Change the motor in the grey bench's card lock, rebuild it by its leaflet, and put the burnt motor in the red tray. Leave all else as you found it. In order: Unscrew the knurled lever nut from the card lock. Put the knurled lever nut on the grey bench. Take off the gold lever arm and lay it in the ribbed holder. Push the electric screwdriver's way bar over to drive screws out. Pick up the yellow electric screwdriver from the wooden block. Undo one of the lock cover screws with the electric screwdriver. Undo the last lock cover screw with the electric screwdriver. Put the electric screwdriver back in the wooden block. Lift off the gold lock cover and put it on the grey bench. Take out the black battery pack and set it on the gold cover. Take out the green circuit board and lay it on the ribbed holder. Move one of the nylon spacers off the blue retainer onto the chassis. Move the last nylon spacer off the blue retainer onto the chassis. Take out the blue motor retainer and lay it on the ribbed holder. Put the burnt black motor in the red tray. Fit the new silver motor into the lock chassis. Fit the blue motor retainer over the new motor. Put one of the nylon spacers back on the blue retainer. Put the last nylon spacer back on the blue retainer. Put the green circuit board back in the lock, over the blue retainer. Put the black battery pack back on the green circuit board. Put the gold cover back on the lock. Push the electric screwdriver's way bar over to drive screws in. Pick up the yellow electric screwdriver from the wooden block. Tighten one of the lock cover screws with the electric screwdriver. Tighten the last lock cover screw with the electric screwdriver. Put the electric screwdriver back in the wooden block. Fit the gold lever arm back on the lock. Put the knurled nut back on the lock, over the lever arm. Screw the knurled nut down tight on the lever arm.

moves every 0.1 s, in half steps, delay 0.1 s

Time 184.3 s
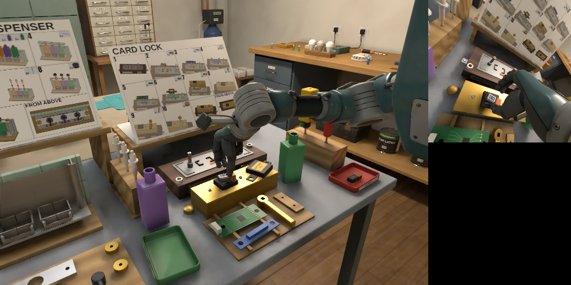C526 R506598412500600500466500594033t515523624i524571626m507571625r490540566l478539560e592560421

hold
hold
R503508494
R505518491
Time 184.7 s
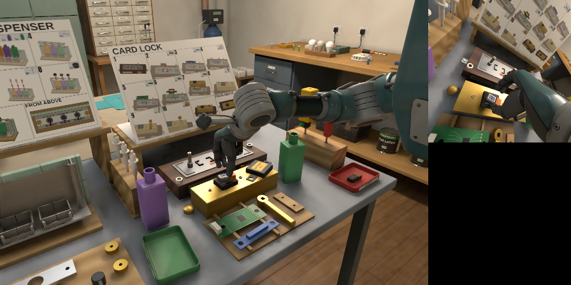C526 R506598412500600500465500594033t515523624i524571626m507571625r490540566l478539560e592560421

R503522494e504502497
R500516498
R500508500
hold
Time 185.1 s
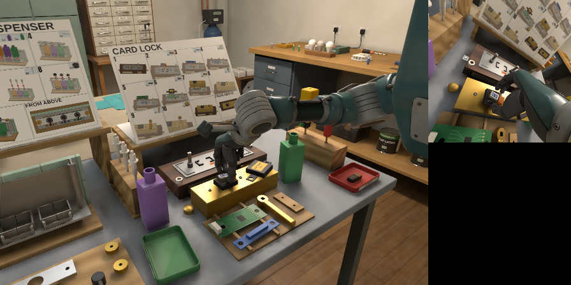C526 R506601412500600500465500594033t515523624i524571626m507571625r490540566l478539560e592560420

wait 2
Rt500505500i500494500m500495500
R497500496
Ri500494500m500495500
Rt500504500i500494500m500495500
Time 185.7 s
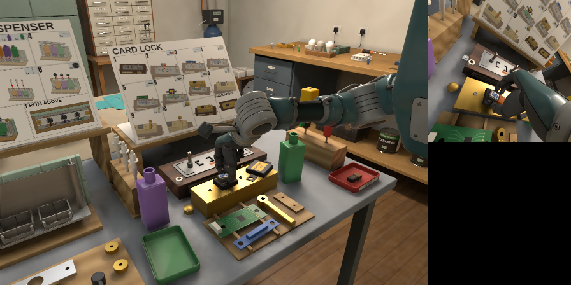C526 R506602412500600500465500594026t515526624i524567626m507568625r490540566l478539560e593561420

R500500498t500504500i500494500m500495500
Rt500504500i500494500m500495500
Rt500499500i500498500m500494500
Rt500504499i499497499m499498499
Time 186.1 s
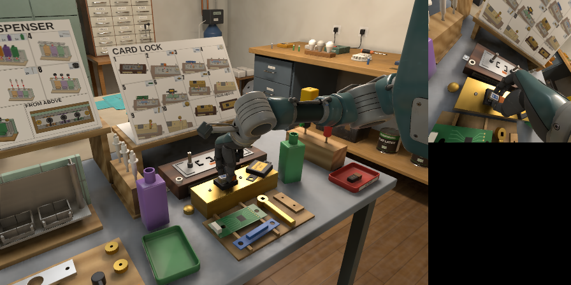C526 R506602412500600500465500594018t515529625i524561626m507563626r490540566l478539560e592561420

Rt501510497i499495498m499497498r500501498l501501498
Rt501517495i499493497m499496497r500500497
Rl501500497
Ri499492498m500494498r500500497l501500497
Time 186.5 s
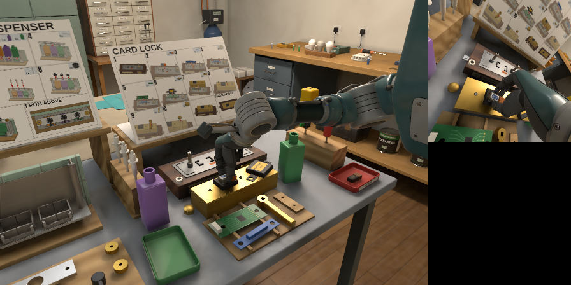C526 R506602412500600500465500594016t515530624i524560626m506561625r490541564l479539558e592561420

Rr500500497
Rr500500497l500500498
Rr500500497l500500498
hold
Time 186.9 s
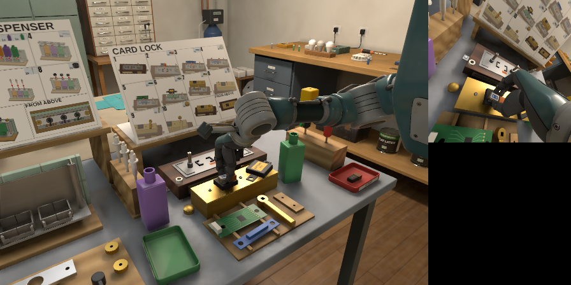C526 R506602412500600500465500594015t515530624i524560626m506562625r490540561l479539555e592561420

Ri498492497r500501497l500501498
hold
R500494498
R500486498r499501499l500501499
R500474498
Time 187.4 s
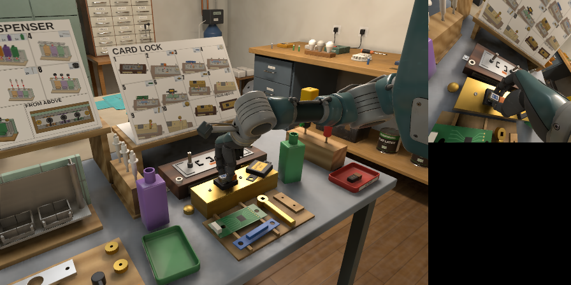C526 R506601412500600500465500594015t515530624i523560626m506561625r490541557l479540552e592561420

R500468498
R499472496r500501499l500501499
R500484498
R500494498
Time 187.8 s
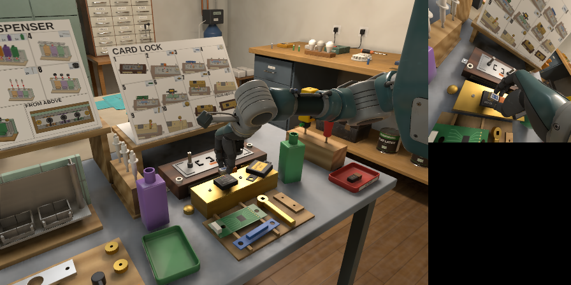C526 R506596412500600500465500594015t515530624i523560626m506561625r490542557l478542551e592559421

hold
hold
Re496484513
R499500496e490456530
Re485434538
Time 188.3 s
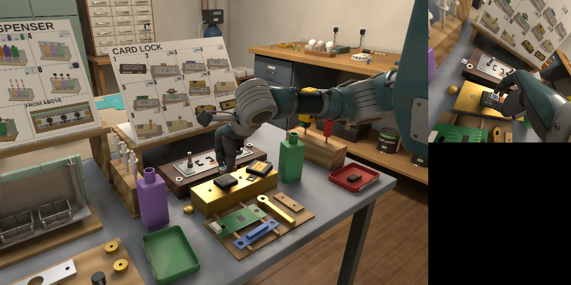C526 R506596412500600500465500594015t515530624i523560626m506561625r490542556l478542551e591558422

R502500498e483424539
Re482422533
R502500498498500498500e479422527
R501500496e475418521
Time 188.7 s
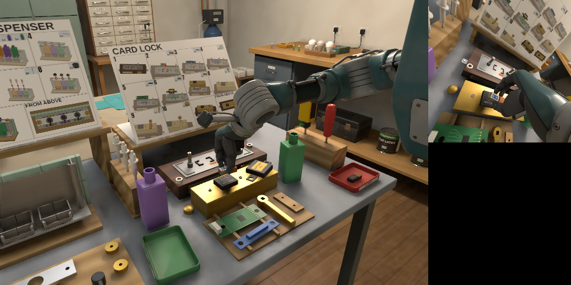C526 R506596412499600501465499594015t515530624i523560626m506561625r490542556l478542551e588544429

Re472416516
R502500498e471414510
Re478434505
R502498498500502498500
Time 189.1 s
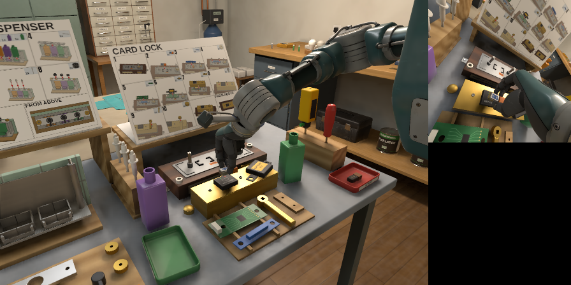C526 R506596412499600500465500594015t515530624i523560626m506561625r490542556l478542551e583526433

R502498498
hold
hold
R488500518500496500500
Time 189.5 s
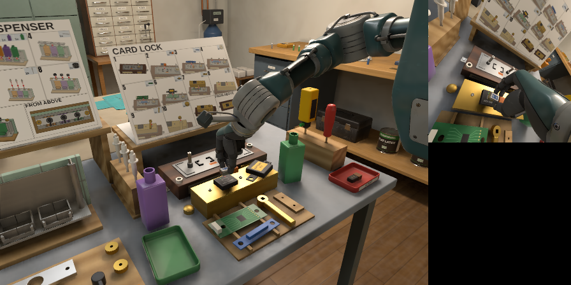C526 R506595412500600500466500594015t515530624i523560626m506561625r490542556l478542551e581522433

R477500539500494500500
R466500565500492500500
R458500578500488500500e507488505
R453500589500486502500e503486504
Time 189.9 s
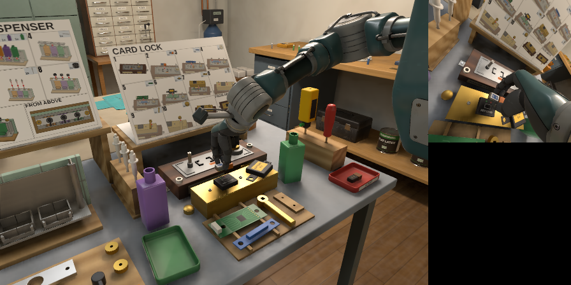C526 R502596419501600500463501593015t515530624i523560626m506561625r490542556l478542551e582522434

R451502589502486502500
R456514582502488502500
R463524569500490502500
R477530543500492500500
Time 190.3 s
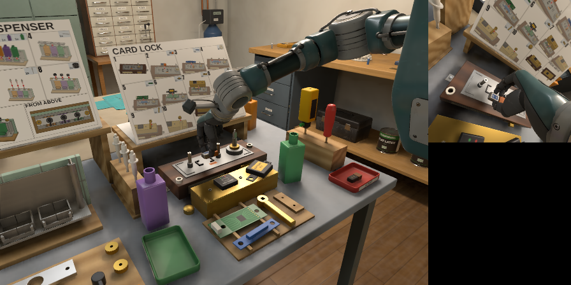C526 R493597438500600500454500589015t515530624i523560626m506561625r490542556l478542551e582521434

R490530517
R498520498
hold
R499498496502500502500
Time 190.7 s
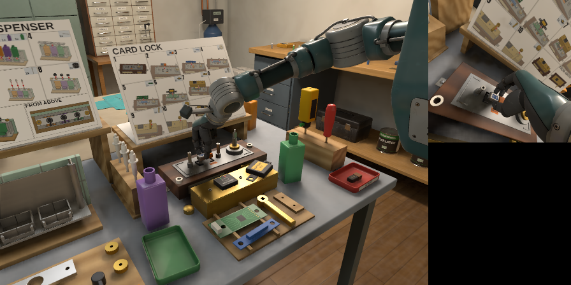C526 R490603444501600499451501587015t515530624i523560626m506561625r490542556l478542551e581525432

R500500498
hold
hold
R499502496
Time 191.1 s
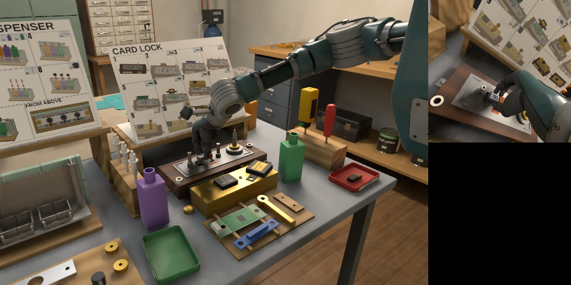C526 R490603444500600500451500587015t515530624i523560626m506561625r490542556l478542551e581525432

R501504494500498500500
R501504494
R501502496
R500502498
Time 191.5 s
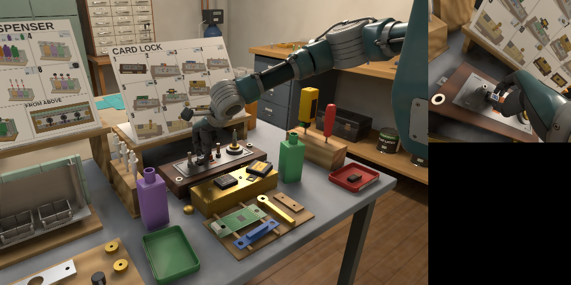C526 R490603443500600500450500587015t515530624i523560626m506561625r490542556l478542551e581526432

R500502498e496496499
R500502498
hold
R500502498
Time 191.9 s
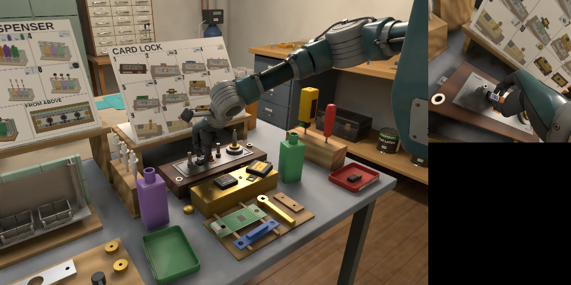C526 R490604443500600500450500587015t515530624i523560626m506561625r490542556l478542551e581525432

hold
R500502498
R502502498
R502504498t502514496m500494497r500501499
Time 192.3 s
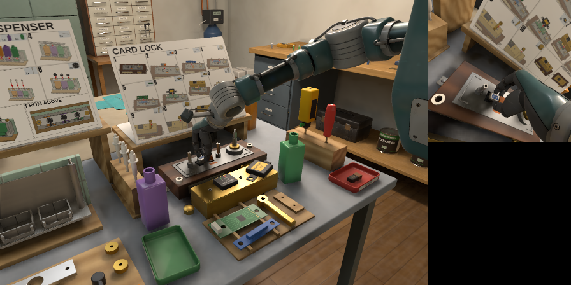C526 R490604443500600500450500587015t515530624i523560626m506561625r490542556l478542551e581525432

hold
R500498498
hold
hold
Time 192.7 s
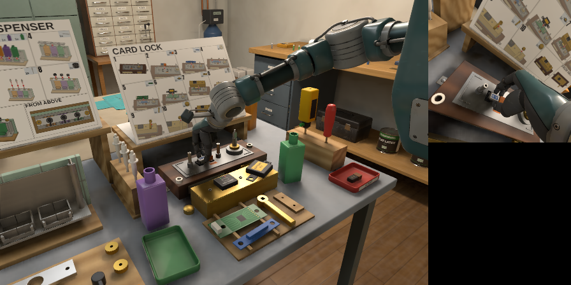C526 R490604443500600500450500587015t515530624i523560626m507561625r490543556l478542551e581526432

hold
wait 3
R502498498497500506500
R504494497492498513500
R504494497492498513500
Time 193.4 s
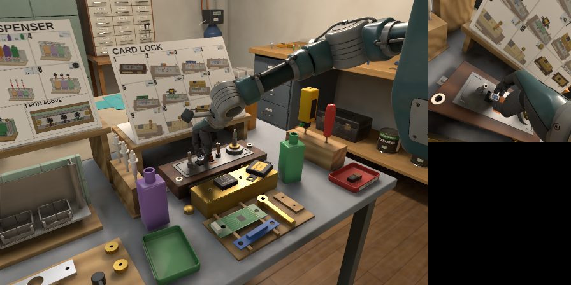C526 R490604443499600499450500587015t515530624i523560626m507561625r490543556l478542551e582526433

hold
R499500496
R497502496
hold
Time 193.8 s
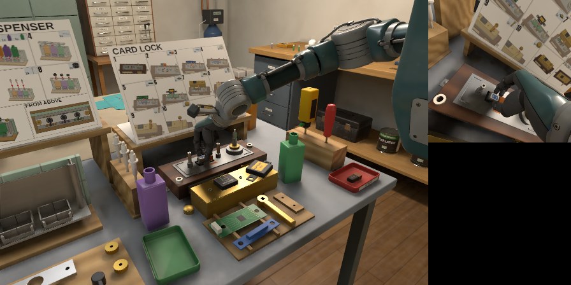C526 R490604443493600496450500586015t515530624i523560626m507561625r490543556l478542551e585526434

R500502498
R502502498
hold
R500502498
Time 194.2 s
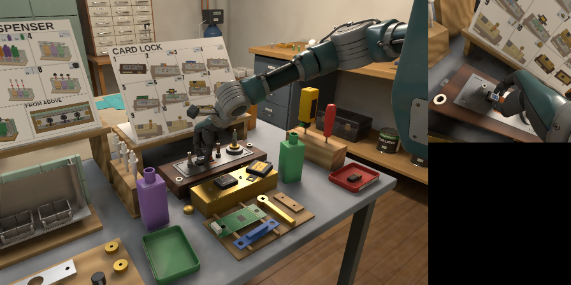C526 R490604443493600496449500586015t515530624i523560626m507561625r490543556l478542551e585527434

R500502498
R499504496
R500498498
R500498498
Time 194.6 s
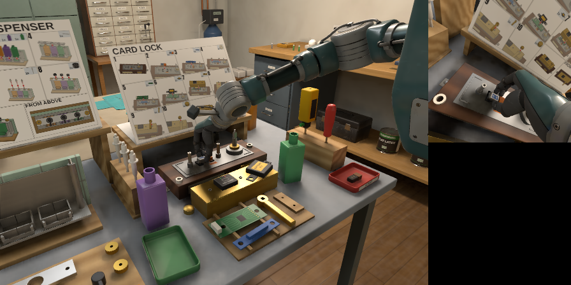C526 R490605443493600496450500586015t515530624i523560626m507561625r490543556l478542551e585527434

hold
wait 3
R499500496
hold
hold
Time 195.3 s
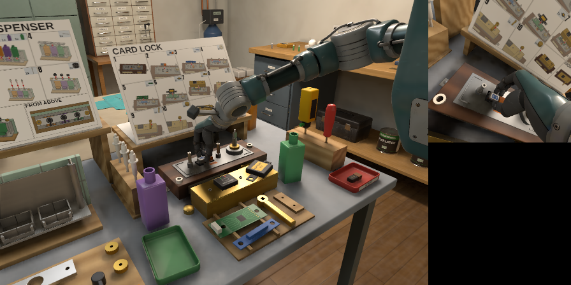C526 R490605443493600496450500586015t515530624i523560626m507561625r490543556l478542551e585527434

R500500498
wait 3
Rt501507498i500496499m499497499
Rt501500500i500499500m500499500
Rt500499500i500501500m500501500
Rt500499500i499502500m500502500
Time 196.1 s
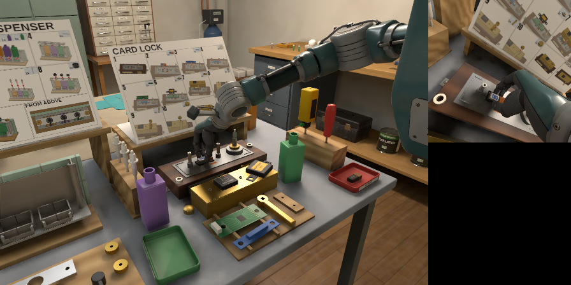C526 R490605443493600496450500586016t515529624i524560626m506561625r490543556l478542551e585527434

Rt500498500i500503500m500503500
Rt500498500i500503500m500503500
Rt500494500i500509500m500507500r500498504l501498502
Rt500496500r500499503l500499503
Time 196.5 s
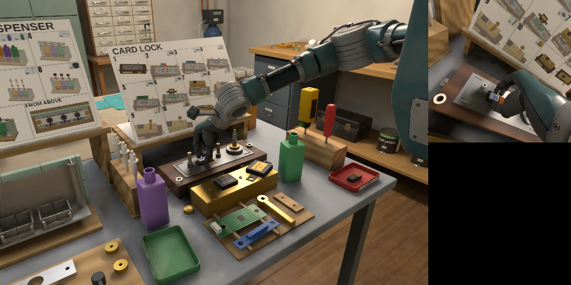C526 R490605443493600496450500586022t515527624i524563626m507564625r490543556l478542551e585527434

Rm500505500r500498507l501498506
Rr500499504l500500504
Rl500499502
Rr500500502l500500502
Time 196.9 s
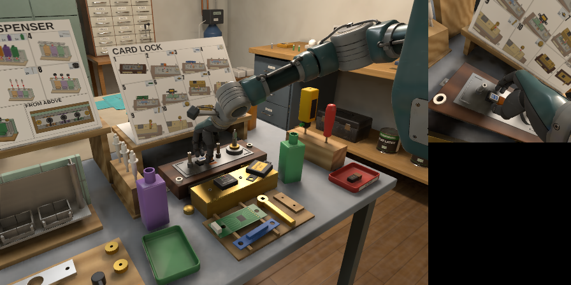C526 R490605443493600496450500586032t515523624i523571626m507571625r490541562l479540556e585527434

Rr500500502
Rr500500502
Rr500500502l500500501
Rr500500502l500500501
R500492498
R500480498
R499478496l501499501
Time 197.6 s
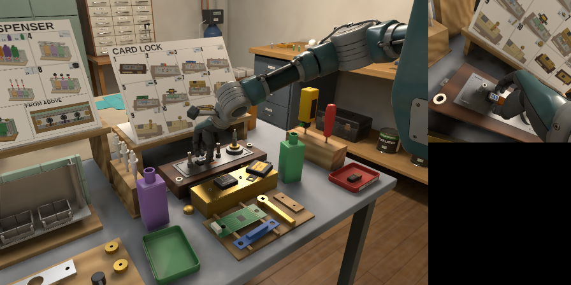C526 R490604443493600496449500586033t515523624i523571626m507571625r490540566l478540559e585527434

R499488496
hold
R500498498
hold
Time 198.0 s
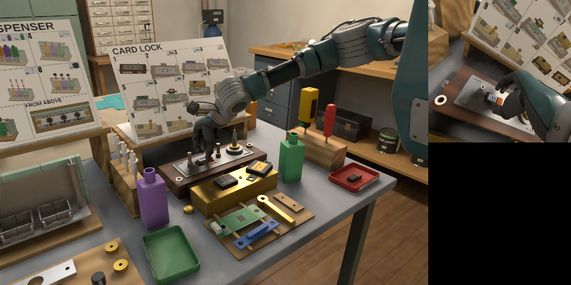C526 R490602443493600496450500586033t515523624i523571626m507571625r490540566l479539560e585526434

R505492489t500505500i500494499m500495500
R512480472502498500500
R523476447i500495500
R536484419502496498500t501510498i500495499m499496499r500500499l500500499e515490508
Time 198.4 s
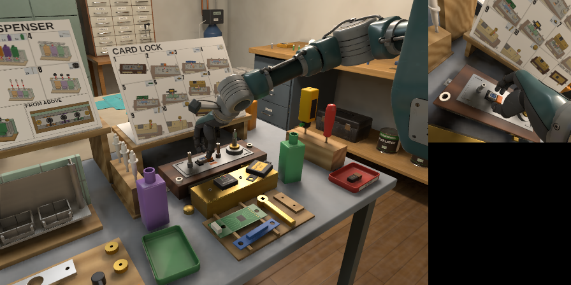C526 R492599440493600496449499586024t515527624i523566625m507567625r490540566l479539560e586525435

R546494403501496496500t500501500i501500500m500499500r499500500l500501500e509492505
R547502395501494496500t500508498i500496499m500496499r500500499l500500499e500500500
R546506393501494496500t499496501i500502501m500501501r500500501l500500501e496508497
R548508393501494496500e491516493
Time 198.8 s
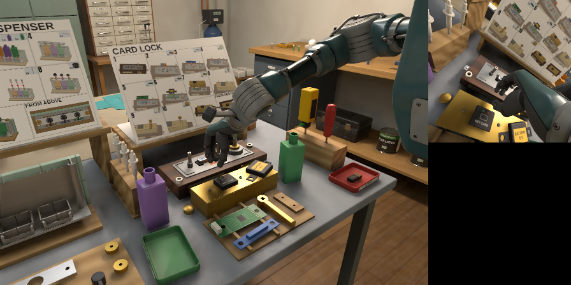C526 R501598420494600498446499584015t516533623i524563625m506563624r490540565l479539559e589523436

R549508395501494496500e485516490
R547508395501494496500i500501500e478518487
R547510395501494496500e471522482
R547514395501494496500e467528476
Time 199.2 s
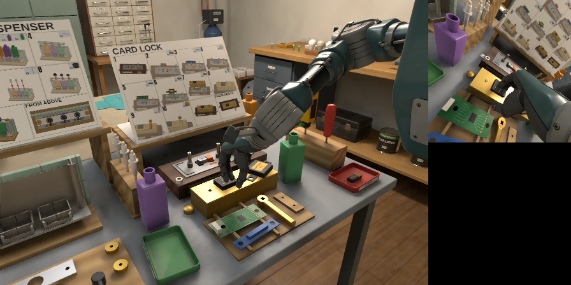C526 R511600399497600499443499582022t515528624i524565626m506565625r490540566l479539560e586526434

R545522399501494496500e464536470
R544530403501496496500e463542466
R535538425501496496500e470542468
R520544455e483536476
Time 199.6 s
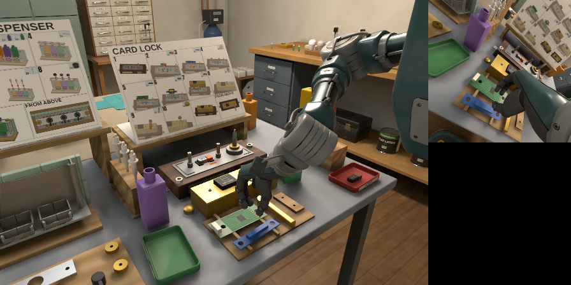C526 R520605379499600500440500580022t515528624i524565625m506565625r490540566l479539560e578534429

R508536481
R501518494
R500504498
hold
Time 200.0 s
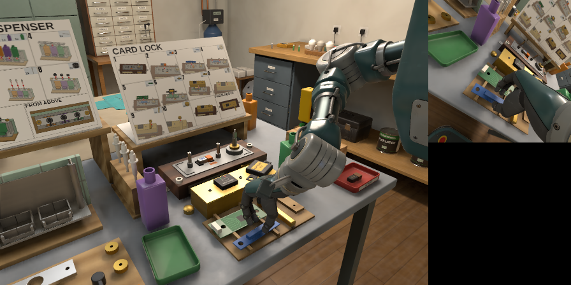C526 R521611375500600500439500579022t515528624i524565625m506565625r490540566l479539560e576539425

hold
R498508498
R496518499
R498520498
R500516498e512518498
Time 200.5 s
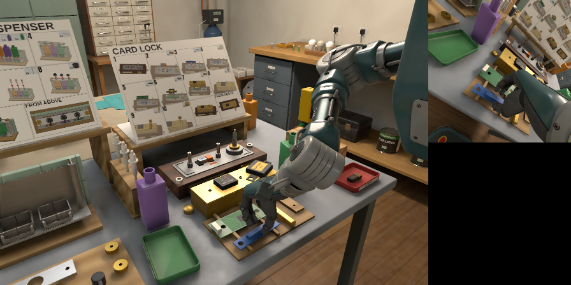C526 R521612375500600500439500579022t515528624i524565625m506565625r490540566l479539560e576540425

R500508498e512516498
hold
hold
hold
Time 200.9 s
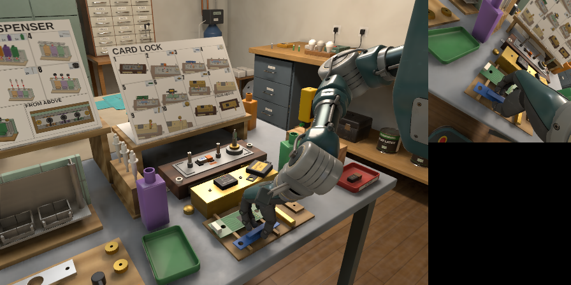C526 R521615375500600500439500579022t515528624i524565625m506565625r490540566l479539560e578543424

R500500498t500505500i500495500m500495500
hold
Rt500505500i500495500m500494500
Rt500505500i500494500m500494500
R500502498t501500500i500494500m500494500
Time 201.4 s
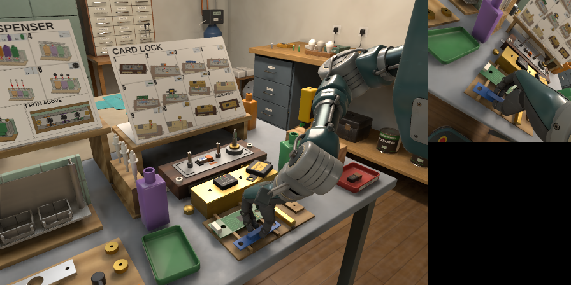C526 R521615375500600500439500579013t515532625i524560626m506561626r490540566l479539560e577543424

R500502498i500494500m500499500
Rt500503499i500498499m500497499
Rt500511497i499498499m500497498r500500499l500500499
Rt501516496i499496498m500494498r500500497l501500497
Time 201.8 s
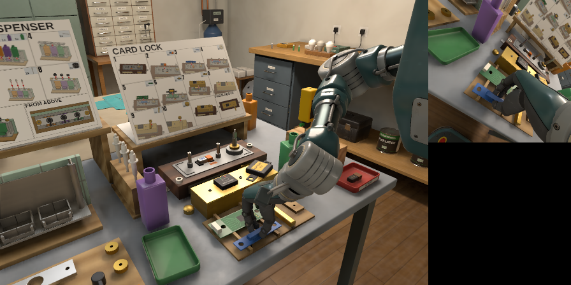C526 R521614375500600500439500579011t515531625i524556626m506558626r490540566l479539560e577543424

Rt501519494i499493497m500492496
Rt501517495r500500497
Ri498492497m499491496r500500497l501500497
Rr500500497
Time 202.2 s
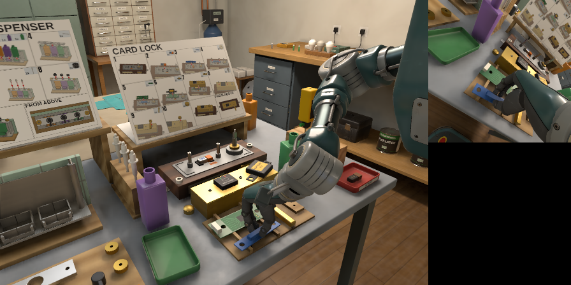C526 R521614375500600500439500579010t514533625i524556625m507559626r490540563l479539557e577543424

Ri498494498r500500497
Rt503516495r500500497l500500498
hold
R502498498r500501497l500500498
R502490498
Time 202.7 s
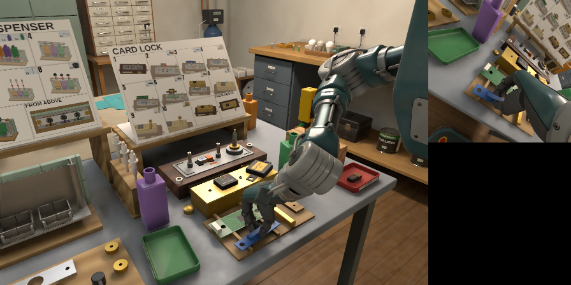C526 R521614375500600500439500579009t514533625i523555625m506560626r490540559l479539554e577543424

R500478498
R500468498r499501499l500501499
R500470498
hold
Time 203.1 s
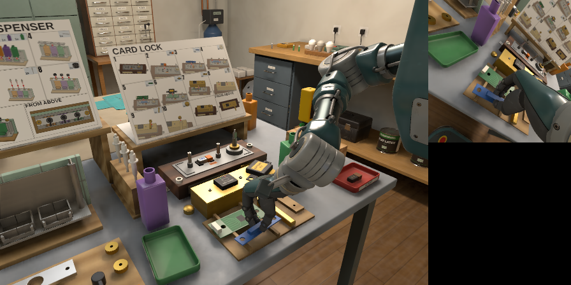C526 R521610375500600500439500579009t514533624i523556625m506560626r490541557l479540552e577541425

Rt502516495r500501499l500501499
hold
hold
hold
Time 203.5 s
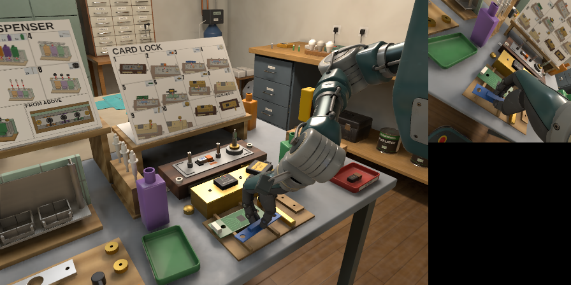C526 R521609375500600500439500579009t514533624i523556625m506560626r490542556l478541551e577540425

R490492519e506484511
R478484545e513470521
R465476573500502500500e524458531
R459470586500504500500e528456533
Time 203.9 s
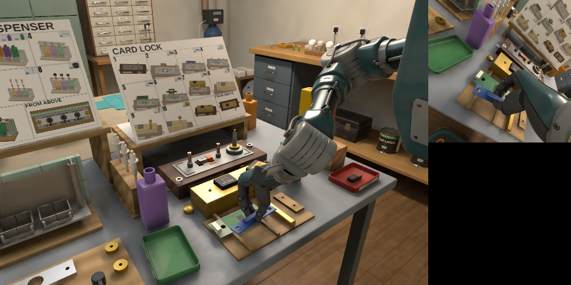C526 R518607381500600500439500580009t514533624i523556625m506560626r490542556l478541551e579538427

R456466597e530454530
R454466597500504500500e528456527
R454466599500504500500e523460521
R452466597500504502500e518468516
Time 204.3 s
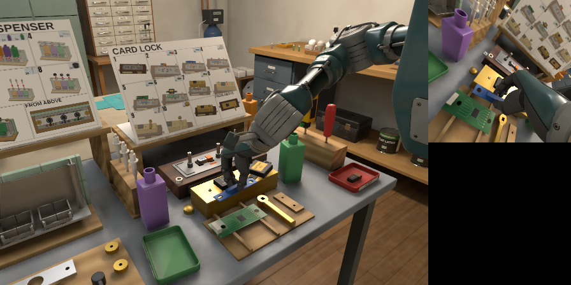C526 R509600402500600500442501581009t514533624i523556625m506560626r490542556l478541551e584528433

R452466599502504502500e514470512
R452466597502506500500e505470507
R454468599e501476504
R452470599500504502500e498480502
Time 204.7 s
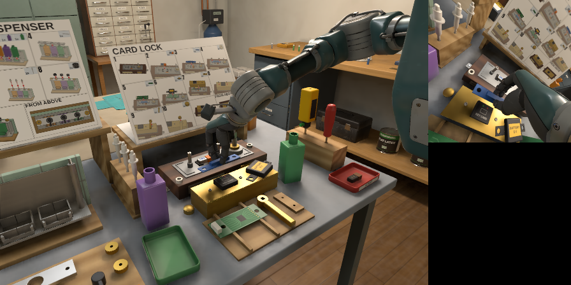C526 R500593423501600500445501583009t514533624i523556625m506560626r490542556l478541551e587522436

R456480595500504502500e490490497
R459490584e485496494
R473508556502502500500e485510492
R485522526e487516492
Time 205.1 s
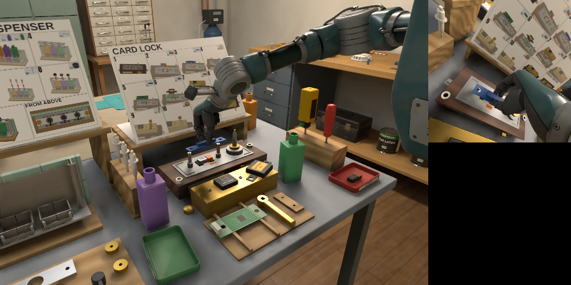C526 R491590442500600499446501584009t514533624i523556625m506560627r490542556l478541551e585519436

R496520503
R500508498
hold
hold
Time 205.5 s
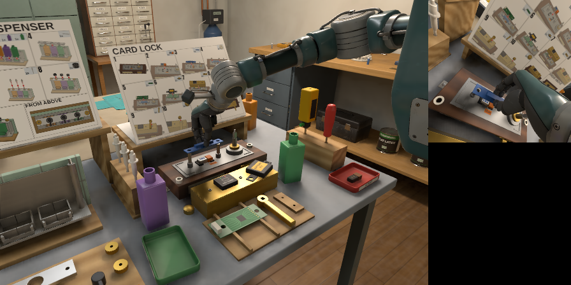C526 R490593444500600500447500585009t514533624i523556625m506560627r490542556l478541551e584521435

hold
R499502496
R501502496500502500500
R501504496t501515495i499494498m500490495r500501499l500501500
hold
R500502498
